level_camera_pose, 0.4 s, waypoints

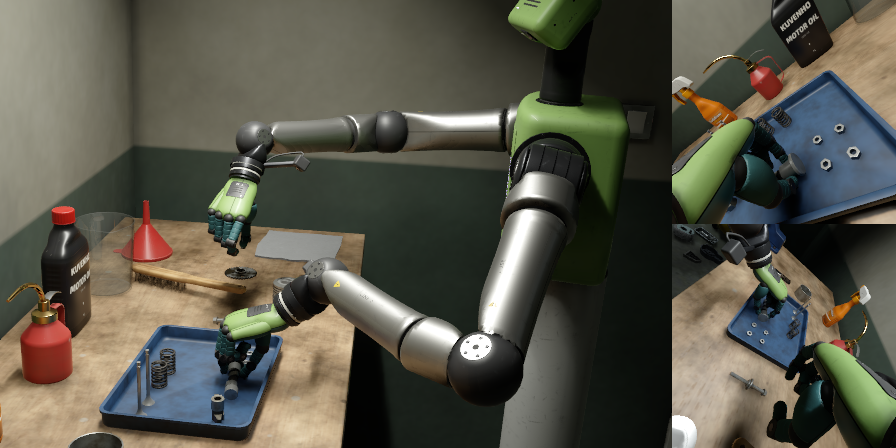R -156 555 1476, -4 100 0, -23 -1 -97, 17, tips 17 25 106, 17 69 107, 6 44 74, -10 40 66, -22 39 59. L -132 663 1230, -22 98 0, 98 22 2, 8, tips 15 -30 124, 15 -62 125, 6 -44 71, -10 -40 62, -21 -39 56. Camera 686, 2 31 95, 100 -5 0
R461639619496600500477499403017t500500500i500500500m500500500r500500500l500500500 L467666558478598500598522502008t500500500i500500500m500500500r500500500l500500500

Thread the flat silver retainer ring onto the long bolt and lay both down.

Rr500500499 L466666558500600500600500504000t501491498i501508498m500500496r500500496l500500497
